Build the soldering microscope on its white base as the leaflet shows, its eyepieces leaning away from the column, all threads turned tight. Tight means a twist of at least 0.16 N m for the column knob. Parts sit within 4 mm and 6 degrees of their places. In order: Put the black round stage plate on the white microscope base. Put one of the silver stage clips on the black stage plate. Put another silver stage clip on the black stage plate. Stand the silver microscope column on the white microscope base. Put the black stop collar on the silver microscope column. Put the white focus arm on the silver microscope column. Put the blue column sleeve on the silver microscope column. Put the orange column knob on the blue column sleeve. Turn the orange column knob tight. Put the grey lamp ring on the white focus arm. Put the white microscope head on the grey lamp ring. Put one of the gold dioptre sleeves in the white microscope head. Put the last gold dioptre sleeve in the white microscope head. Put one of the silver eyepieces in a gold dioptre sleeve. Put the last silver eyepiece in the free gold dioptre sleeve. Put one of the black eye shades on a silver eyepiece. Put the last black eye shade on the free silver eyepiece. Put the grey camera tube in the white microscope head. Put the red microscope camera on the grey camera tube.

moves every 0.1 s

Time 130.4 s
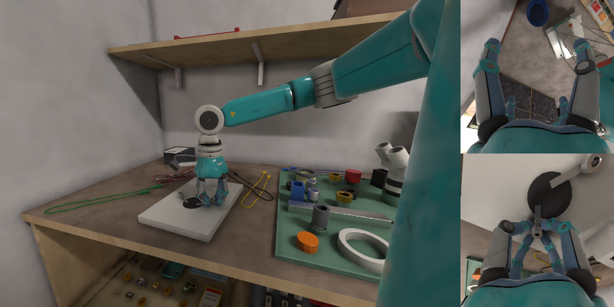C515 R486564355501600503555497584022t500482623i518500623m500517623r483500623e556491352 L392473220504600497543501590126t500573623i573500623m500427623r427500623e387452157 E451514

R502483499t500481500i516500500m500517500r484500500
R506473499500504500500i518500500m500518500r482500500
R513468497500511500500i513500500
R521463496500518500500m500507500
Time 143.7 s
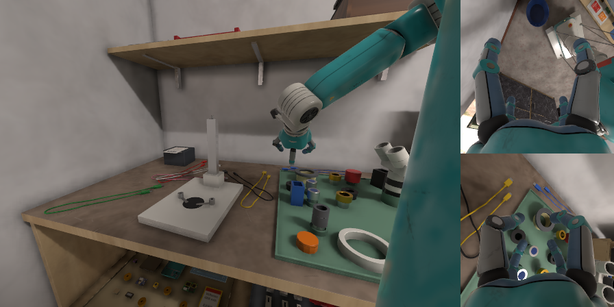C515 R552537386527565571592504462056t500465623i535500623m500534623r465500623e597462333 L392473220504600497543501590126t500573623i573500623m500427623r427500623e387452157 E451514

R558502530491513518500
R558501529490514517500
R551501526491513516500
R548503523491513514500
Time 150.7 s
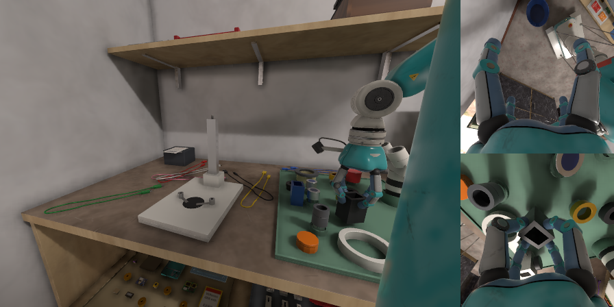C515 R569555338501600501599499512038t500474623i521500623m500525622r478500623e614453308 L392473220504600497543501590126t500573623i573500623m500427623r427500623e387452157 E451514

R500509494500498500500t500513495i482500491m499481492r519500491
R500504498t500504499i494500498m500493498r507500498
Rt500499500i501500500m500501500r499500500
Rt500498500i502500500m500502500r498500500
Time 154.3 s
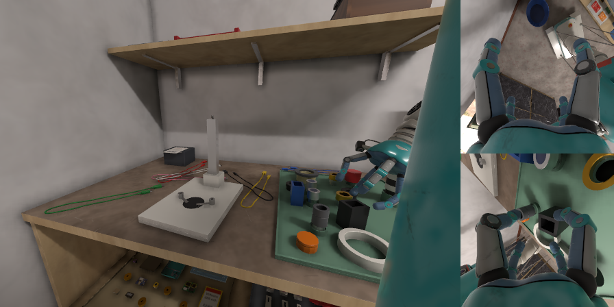C515 R570550337434575491562547437070t500458623i541500623m500541623r459500623e618452298 L392473220504600497543501590126t500573623i573500623m500427623r427500623e387452157 E451514

R500522499e494506523
R500522499e494508522
R500520499500500500500e494508521
R501517500t500504500i496500500m500496500r504500500e493507519
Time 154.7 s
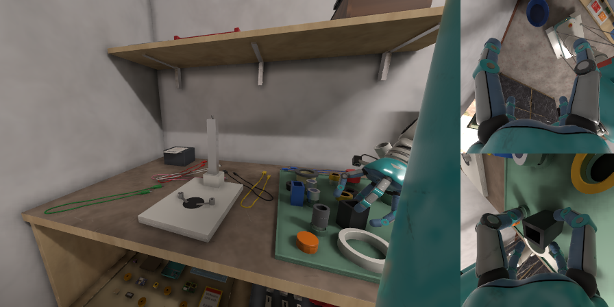C515 R570559336434575491563547438070t500458623i541500623m500541623r459500623e615455307 L392473220504600497543501590126t500573623i573500623m500427623r427500623e387452157 E451514

R501509500t500505500i495500500m500495500r505500500
Rt500505500i495500500r505500500
R500499500t500505500i495500500m500495500r505500500
Rt500505500i495500500m500495500r505500500
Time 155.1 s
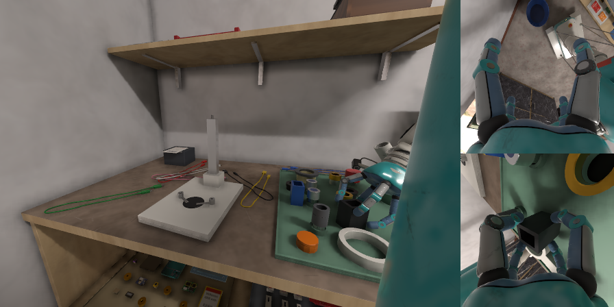C515 R570561336434575491563547438058t500465623i536500623m500536623r464500623e614456310 L392473220504600497543501590126t500573623i573500623m500427623r427500623e387452157 E451514

Rt500506500i495500500m500495500r505500500
Rt500506500i495500500m500495500r506500500
Rt500501500i499500500m500499500r501500500
Rt500507497i490500497m500490497r511500497
Rt500514495i480500493m500481494r520500493
R500497499t500519493i474500490m500475490r526500489
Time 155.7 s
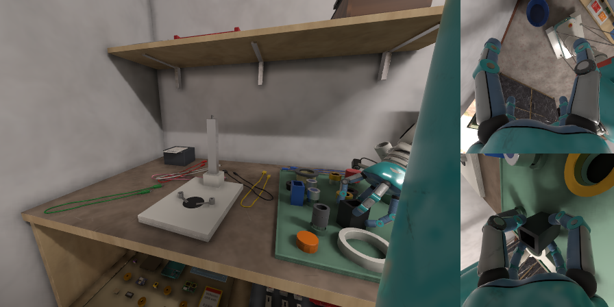C515 R570561336435575491563547438051t500468623i532500623m500532623r468500623e614456310 L392473220504600497543501590126t500573623i573500623m500427623r427500623e387452157 E451514

R499488500
R496479502500501500500i477500491
R487475507500503500500
R477474513500505500500
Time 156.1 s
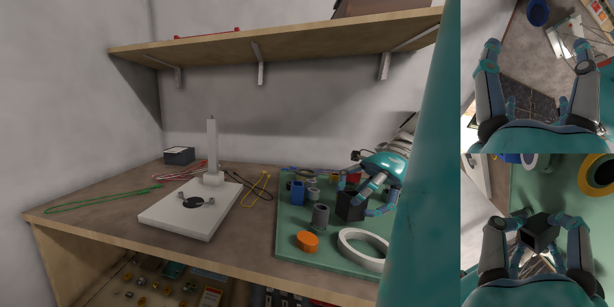C515 R567554338435575492561547437048t500470623i531500623m500531622r469500623e614452306 L392473220503600497543501590126t500573623i573500623m500427623r427500623e387452157 E451514

R467471520499506500500
R460466524499507500500
R457464525500507500500
R456463525500507500500
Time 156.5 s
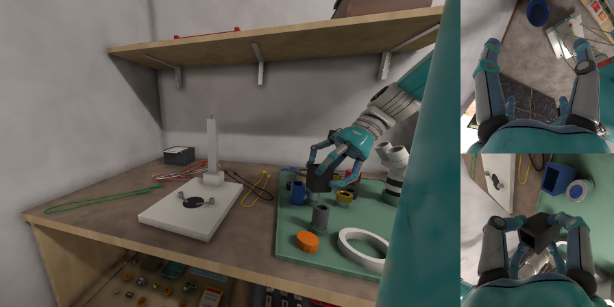C515 R551540348435576498555546431048t500470623i531500623m500531622r469500623e611447307 L392473220503600497543501590126t500573623i573500623m500427623r427500623e387452157 E451514

R456462526500507500500
R456462526500507500500
R457462526500507500500
R456461526499508501500
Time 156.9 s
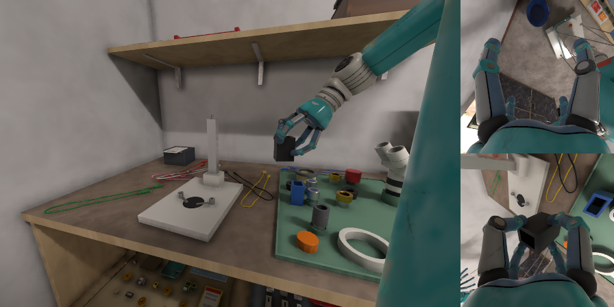C515 R532525360435576504548545425048t500470623i531500623m500531622r469500623e605443312 L392473220503600497543501590126t500573623i573500623m500427623r427500623e387452157 E451514

R456462525499508501500
R456462525500508501500
R456461526500508501500e485506522
R456461525500507501500e490521529
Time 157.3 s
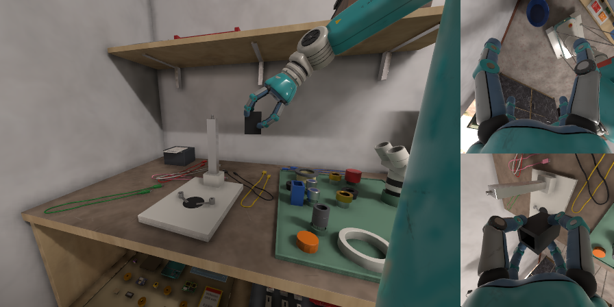C515 R513509371436576511539545420048t500470623i531500623m500531622r469500623e598443320 L392473220503600497543501590126t500573623i573500623m500427623r427500623e387452157 E451514

R460466522500505501500e495541535
R465471520500505501500e494563541
R468475521501506501500e482570543
R466479522501507502500
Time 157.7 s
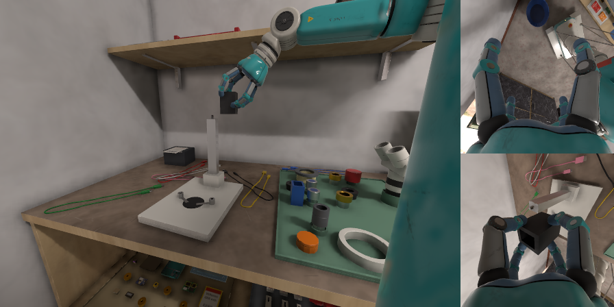C515 R497497381436575516532545417048t500470623i531500623m500531622r469500623e593467337 L392473220503600497543501590126t500573623i573500623m500427623r427500623e387452157 E451514

R467487519501507501500
R473498513501505500500
R484507508501503501500
R494512504
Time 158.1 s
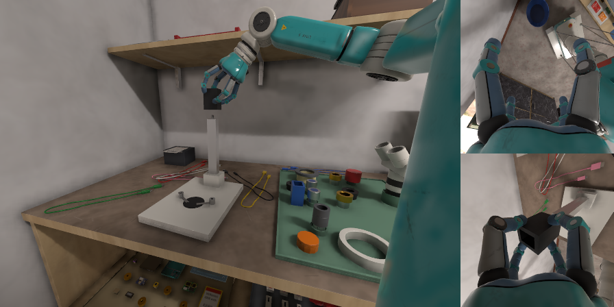C515 R486496388437575521525546415048t500470623i531500623m500531622r469500623e581478346 L392473220504600497543501590126t500573623i573500623m500427623r427500623e387452157 E451514

R499512501
R500506499500500500500
hold
hold
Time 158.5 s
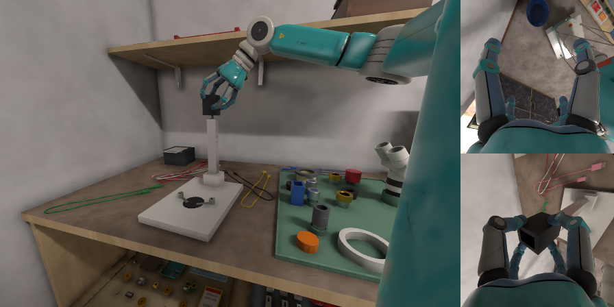C515 R485500388437575522525546415048t500470623i531500623m500531622r469500623e581479346 L392473220504600497543501590126t500573623i573500623m500427623r427500623e387452157 E451514

hold
hold
R501499499
hold
R501498499
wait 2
